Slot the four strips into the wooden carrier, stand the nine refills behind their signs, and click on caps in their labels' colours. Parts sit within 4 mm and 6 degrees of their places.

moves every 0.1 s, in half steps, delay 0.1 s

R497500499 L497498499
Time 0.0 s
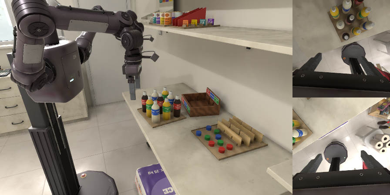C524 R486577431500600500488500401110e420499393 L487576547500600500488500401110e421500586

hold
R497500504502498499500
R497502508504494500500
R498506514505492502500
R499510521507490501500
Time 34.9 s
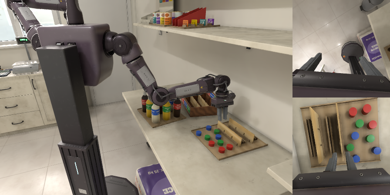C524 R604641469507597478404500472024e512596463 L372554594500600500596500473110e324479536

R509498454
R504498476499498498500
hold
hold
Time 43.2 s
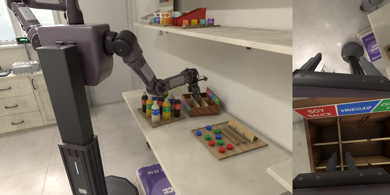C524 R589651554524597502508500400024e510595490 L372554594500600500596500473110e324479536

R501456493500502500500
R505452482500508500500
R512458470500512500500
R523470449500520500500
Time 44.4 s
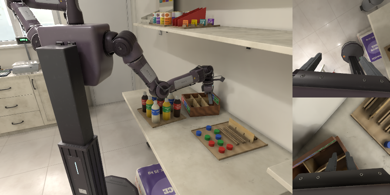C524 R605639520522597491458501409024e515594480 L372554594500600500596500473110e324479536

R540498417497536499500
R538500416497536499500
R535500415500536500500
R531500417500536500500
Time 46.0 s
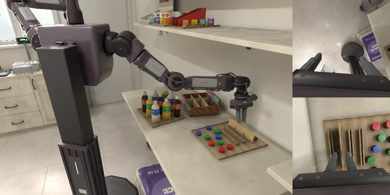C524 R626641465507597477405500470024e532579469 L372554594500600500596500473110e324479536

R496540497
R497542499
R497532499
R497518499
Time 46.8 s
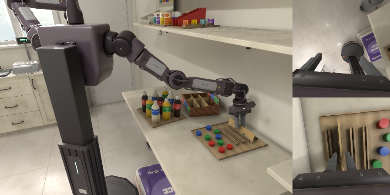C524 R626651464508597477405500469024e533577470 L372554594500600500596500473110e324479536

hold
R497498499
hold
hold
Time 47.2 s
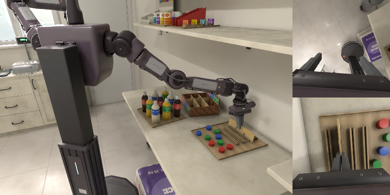C524 R626650464507597477405500470003e534577471 L372554594500600500596500473110e324479536

hold
hold
R497474499
R495452503500498500500
R490444511500492500500
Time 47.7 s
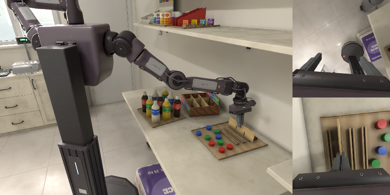C524 R626647465508597477405500469003e533578470 L372554594500600500596500473110e324479536

R482448522500488500500
R472458535500480500500
R465472548500472500500
R458482555500466500500
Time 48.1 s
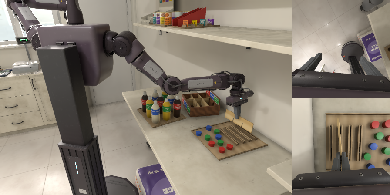C524 R622637471511597478410500457003e527584469 L372554594500600500596500473110e324479536

R453484560500464500500
R451486561500464500500
R450484559500464500500
R450484559500464500500
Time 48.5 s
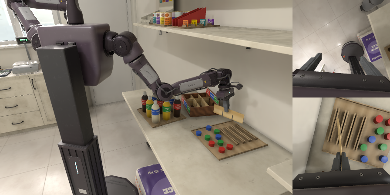C524 R611634487517597482427500432003e516594469 L372554594500600500596500473110e324479536

R452484558501464497500
R453484560502462495500
R453484560502464495500
R457486563500464496500
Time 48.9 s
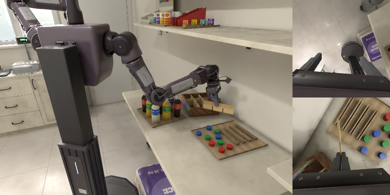C524 R602631498524596488446503416003e509598470 L372554594500600500596500473110e324479536

R459490564500464496500
R461494567499464498500
R464498568499464503500
R469500570500464504500
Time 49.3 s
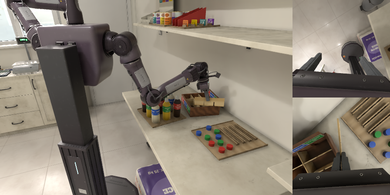C524 R593629514528596494472503404003e502601472 L372554594500600500596500473110e324479536

R474502572498466505500
R481506571498468505500
R487508566497470504500
R491510551499476503500
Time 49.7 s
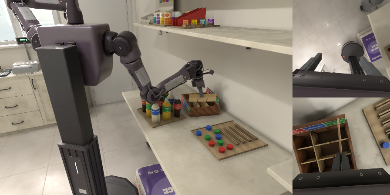C524 R588631530525597500498500400003e502601479 L372554594500600500596500473110e324479536

R497508535501484502500
R497506517
hold
hold
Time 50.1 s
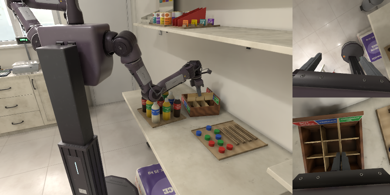C524 R588632537524597502507500400003e504600483 L372554594500600500596500473110e324479536

hold
hold
hold
R508500498499498498500
R517502499
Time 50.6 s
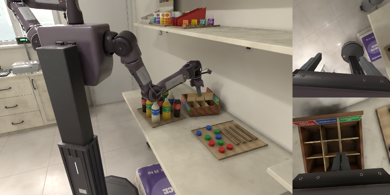C524 R588633536524597502507500400003e504600483 L372554594500600500596500473110e324479536

R515506499501500497500
R506508499
R499512498
R499514498
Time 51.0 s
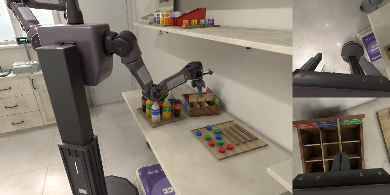C524 R590634537525597502508500400003e505599483 L372554594500600500596500473110e324479536

R499512498
R498510501
R499508498
R499504494
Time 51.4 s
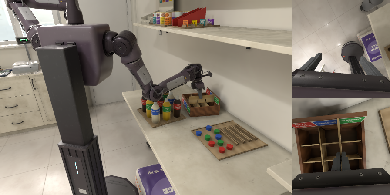C524 R590638537525597502508500400003e505599482 L372554594500600500596500473110e324479536

R498500496
R498502501
R498508501
R499514498
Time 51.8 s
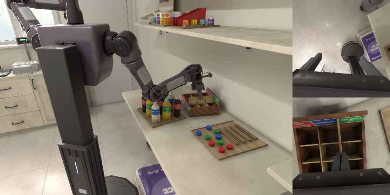C524 R590639537525597502508500400003e505599482 L372554594500600500596500473110e324479536

R498526496
R498536496
R499538498
R499534498
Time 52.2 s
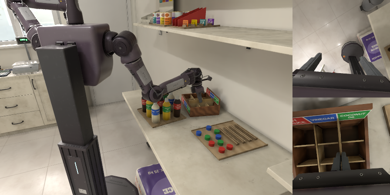C524 R590645536526597502508500400003e505599481 L372554594500600500596500473110e324479536

R499526498
R499518498e509496496
R497508499
hold
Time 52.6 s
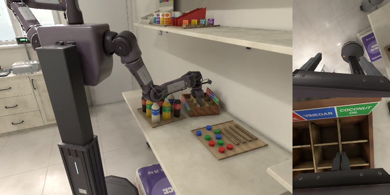C524 R591650536525597502508500400003e505599480 L372554594500600500596500473110e324479536

hold
hold
R497502499500500500515
R497500499500500500521
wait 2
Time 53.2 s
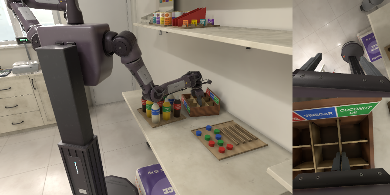C524 R591650537525597502508500400003e506599480 L372554594500600500596500473110e324479536

hold
hold
hold
R498494496
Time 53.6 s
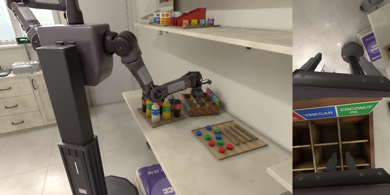C524 R591650537525597502508500400024e505599480 L372554594500600500596500473110e324479536

R498486496
R497482499
R498486501
hold
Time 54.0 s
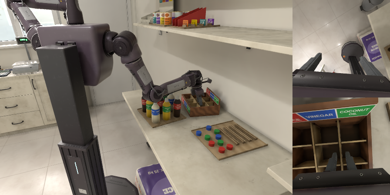C524 R590648537525597502508500400024e505599480 L372554594500600500596500473110e324479536

hold
hold
hold
R498496496
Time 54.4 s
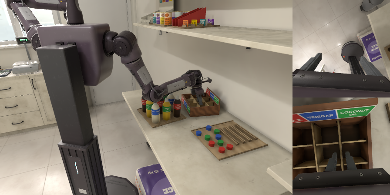C524 R591648537525597502508500400024e505599480 L372554594500600500596500473110e324479536

R498488496e503490501 L496490497e504490505
R497474499e503474501 L496474497e504474505
R497458499e504460503 L498458496e506460504
R499448498e504456503 L498450496e508454503
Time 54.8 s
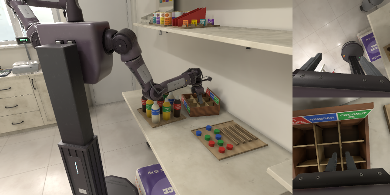C524 R590644537525597502508500400024e505597480 L372550594500600500596500473110e324476535

R499448498e504458503 L499450498e508454503
R497456499e504458503 L499456498e506458504
R497462499e503458501 L497462499e503460505
R499472498e502458499 L497474499e500466509
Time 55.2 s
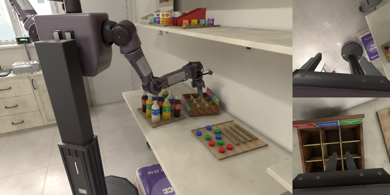C524 R590632537525597502508500400024e505585480 L372539594500600500596500473110e324464535

L496490497
hold
hold
hold
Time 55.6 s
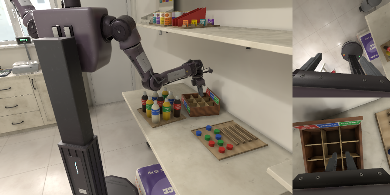C524 R590631536525597502508500400024e505582480 L372538594500600500596500473110e324462536

hold
R480490492501502497516
R461484483501504493500 L498498496
R441476473500506491500
R425470467501508488500
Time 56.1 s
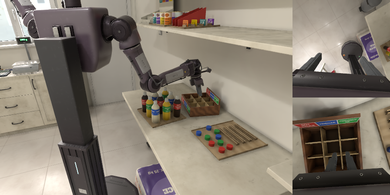C524 R587630535528596502506500400024e501585477 L372538594500600500596500473110e324462536

R418468463500510487500
R416470462500510487500
R418470462500510487500
R420472463500510487500
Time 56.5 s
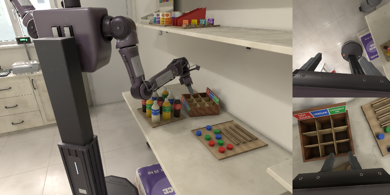C524 R569623528537593500499500400040e490587460 L372537594500600500596500473110e324462536

R424476465498510487500
R430482469498508490500
R449488476498506492500
R467494482499504494500
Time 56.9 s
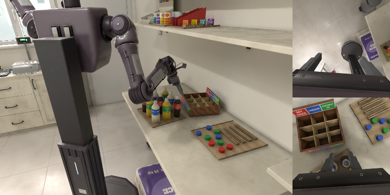C524 R552618520546589497492500400040e492580439 L372537594500600500596500473110e324462536

R485498492
hold
R499500498
hold
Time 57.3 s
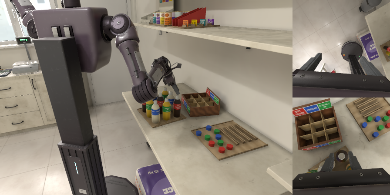C524 R548617519548587496491500400040e496576434 L372537594500600500596500473110e324462536

hold
hold
R501498497
R503498496
hold
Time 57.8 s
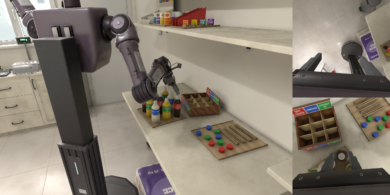C524 R548617518548587495491500400040e495576434 L372537594500600500596500473110e324462536

hold
R499500498
hold
R499512498
R497534499
R497544499
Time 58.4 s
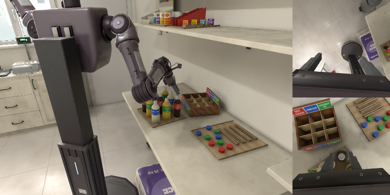C524 R548618518548587496491500400040e495576434 L372537594500600500596500473110e324462536

R500536500
R499520498
R499506498
hold
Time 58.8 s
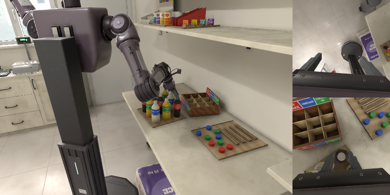C524 R548626519548587495491500400040e498575433 L372537594500600500596500473110e324462536

hold
R499498498500500500460
hold
hold
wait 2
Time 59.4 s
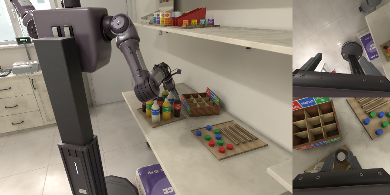C524 R548626519548587495491500400036e498575433 L372537594500600500596500473110e324462536

hold
hold
hold
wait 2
R504476505
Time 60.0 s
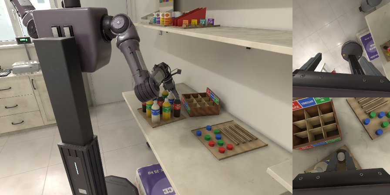C524 R548626519548587495491500400021e498575433 L372537594500600500596500473110e324462536

R514452511500498500500
R532436525500494500500
R549430539502490499500
R561440549502488499500
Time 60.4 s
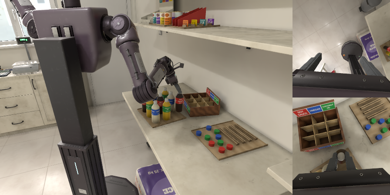C524 R553616523548588497494500400021e496579438 L372537594500600500596500473110e324462536

R568456554500488500500
R577474561499488498500
R584488564501486497500
R585496568502484499500
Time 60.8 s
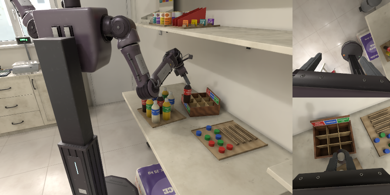C524 R569608536548588501503499400021e499584457 L372538594500600500596500473110e324462536

R585498568502484499500
R585498568502484499500
R585498568502484499500
R582498565501484497500
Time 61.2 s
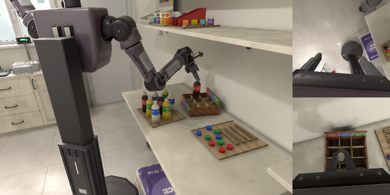C524 R589609552547588507515500401021e508581475 L372537594500600500596500473110e324462535

R575498560499486498500e556450562
R556498544500490500500
R535498528502494499500
R514498511
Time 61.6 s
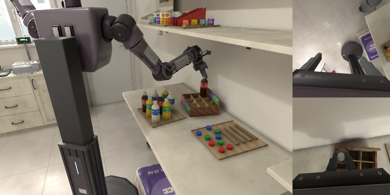C524 R604609564546588511524500403021e519572488 L372537594500600500596500473110e324462535

hold
R496494497
hold
hold
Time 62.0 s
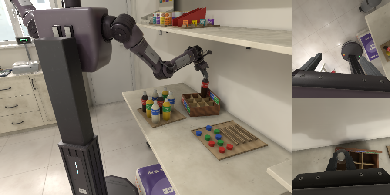C524 R605609564547587512525500403021e520571490 L372537594500600500596500473110e323462535

hold
R497496499
R496496500
hold
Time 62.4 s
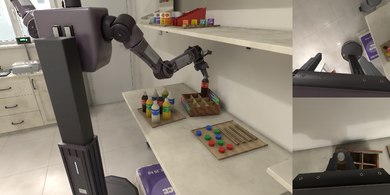C524 R606609565547588512525500403021e521571490 L372537594500600500596500473110e324462535

hold
hold
R497504495500498500500
R498516492
R497532495
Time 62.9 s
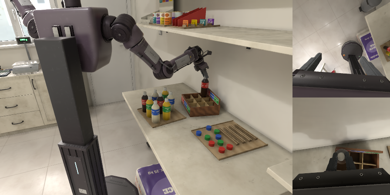C524 R605610564547588512525500403021e520571490 L372537594500600500596500473110e324462535

R496544497
R496550497
R496548497
R496534497
